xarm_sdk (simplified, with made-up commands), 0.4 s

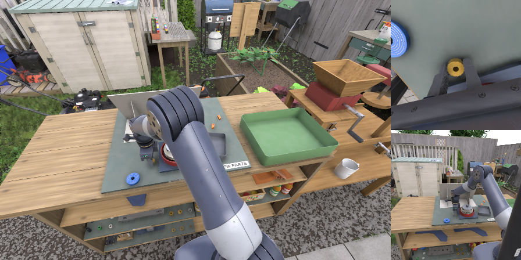R 528 234 30, 0 0 -100, 99 -11 0, 29. Base. Camera 22 137 690, 70 -15 -70, -22 -98 0
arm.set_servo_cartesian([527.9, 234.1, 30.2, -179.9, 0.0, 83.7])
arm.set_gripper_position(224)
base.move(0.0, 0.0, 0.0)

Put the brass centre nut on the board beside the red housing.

arm.set_servo_cartesian([528.1, 234.2, 29.7, -179.9, -0.1, 83.8])
arm.set_gripper_position(324)
base.move(0.0, -0.2, 0.0)
